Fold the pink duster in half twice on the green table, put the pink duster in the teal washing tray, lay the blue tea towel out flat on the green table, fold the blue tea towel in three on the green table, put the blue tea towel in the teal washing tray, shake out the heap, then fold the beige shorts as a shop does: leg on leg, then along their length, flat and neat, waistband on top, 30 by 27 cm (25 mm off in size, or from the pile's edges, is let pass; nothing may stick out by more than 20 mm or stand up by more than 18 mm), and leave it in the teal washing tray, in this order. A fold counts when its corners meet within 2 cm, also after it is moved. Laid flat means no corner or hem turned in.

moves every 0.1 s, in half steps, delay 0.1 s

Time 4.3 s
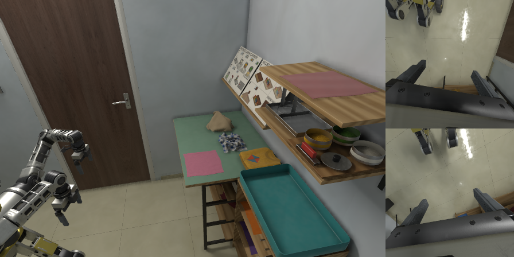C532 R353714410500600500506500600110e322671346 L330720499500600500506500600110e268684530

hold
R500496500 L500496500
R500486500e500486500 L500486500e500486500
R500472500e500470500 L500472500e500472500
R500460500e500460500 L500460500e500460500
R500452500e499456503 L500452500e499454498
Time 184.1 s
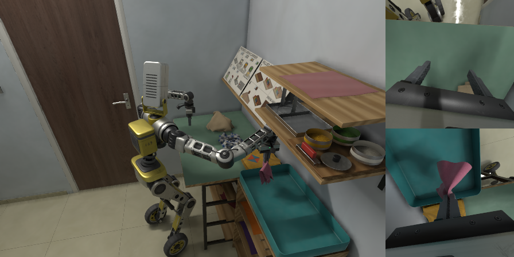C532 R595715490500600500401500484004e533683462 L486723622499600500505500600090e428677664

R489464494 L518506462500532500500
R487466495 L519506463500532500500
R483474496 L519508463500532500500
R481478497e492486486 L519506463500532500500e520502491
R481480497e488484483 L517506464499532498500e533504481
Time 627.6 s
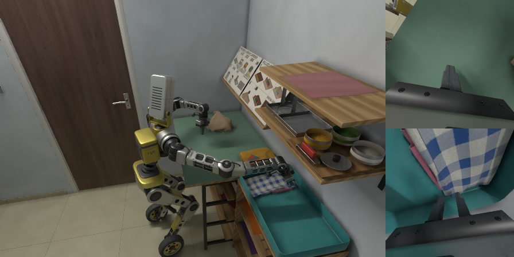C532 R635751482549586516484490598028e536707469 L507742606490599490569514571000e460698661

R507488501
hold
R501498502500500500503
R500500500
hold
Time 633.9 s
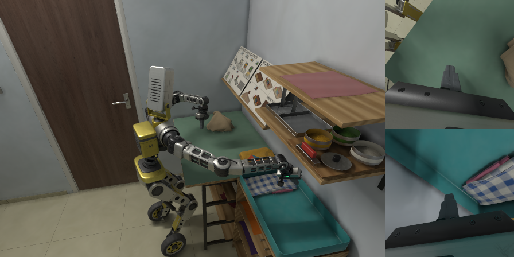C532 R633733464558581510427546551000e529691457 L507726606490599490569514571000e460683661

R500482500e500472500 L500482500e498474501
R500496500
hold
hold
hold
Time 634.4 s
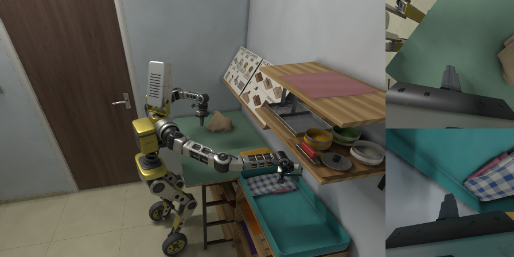C532 R633729463558581510427546551000e529686457 L507722606490599490569514571000e460678661

R496498502
R481494511500502504500
R461490521501506508500
R441484534504508509500
R427482543506510513500
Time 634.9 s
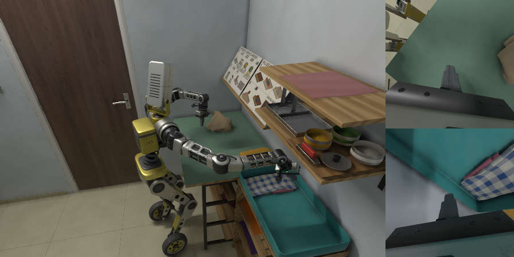C532 R629727466556583509427544553000e526685453 L507722606490599490569514571000e460677661

R417482549505512515500
R412482553505514515500
R409482557505514517500
R411486561505514517500
R412490564505514515500
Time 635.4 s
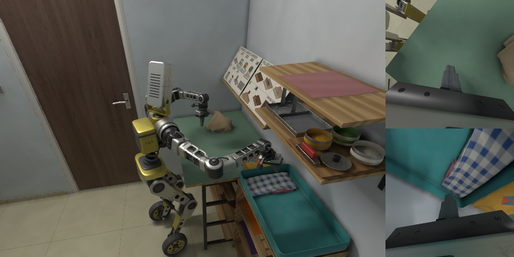C532 R606723479546589506429532563000e517682443 L507722606490599490569514571000e460677661

R412494564504514514500
R412494564504514514500
R414494563504514514500
R415496565504514514500
R415496570504514514500e516496511
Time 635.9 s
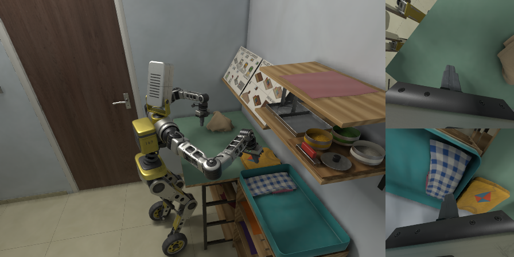C532 R583721496535593504435522573000e515681442 L507722606490599490569514571000e460677661

R417496569503514512500
R417496571503514512500
R417496571504514514500
R420496572504514514500
R420498572503514512500
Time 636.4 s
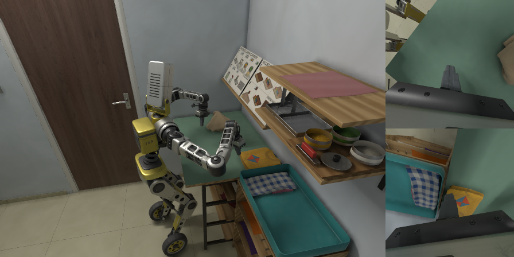C532 R559720515525597502444513582000e522681448 L507722606490599490569514571000e460677661

R422500571503514512500
R428500566502512510500e540496557
R440500559502510510500e535496555
R455500546501508508500
R466500532501506506500
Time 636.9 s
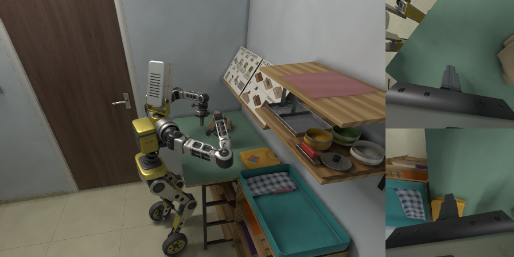C532 R540719533516599502453506588000e533682462 L507722606490599490569514571000e460677661

R481498517502504504500 L500498500
hold
hold
hold
B496500500
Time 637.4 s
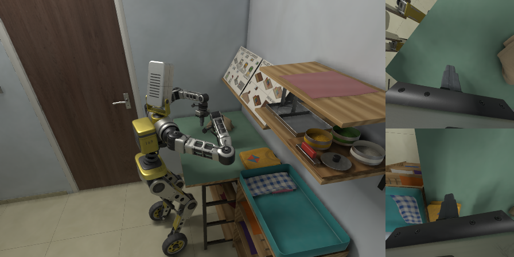C532 R535719538513599502456504589000e535682467 L507722606490599490569514571000e460677661

B486500500
B471500500
R497498499 B457500501
B448500501
B443500501
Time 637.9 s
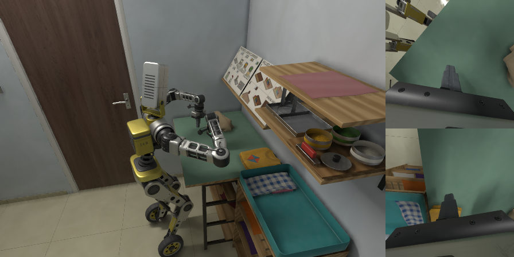C532 R525719533513599502455504589000e525682462 L497722602490599490569514571000e450677656

B443500500
B448500500
B457500500
B470500501
B485500500
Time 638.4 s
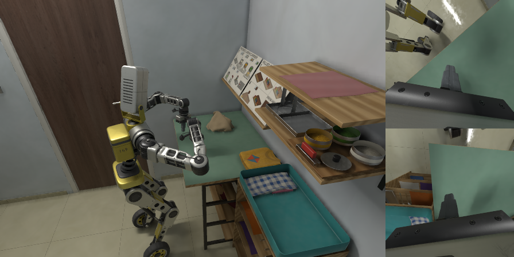C532 R499719520513599502455504589000e499682450 L471722589491599490569514571000e424677643

B497500498
B502500494
B502500488
B500500481
B499500475
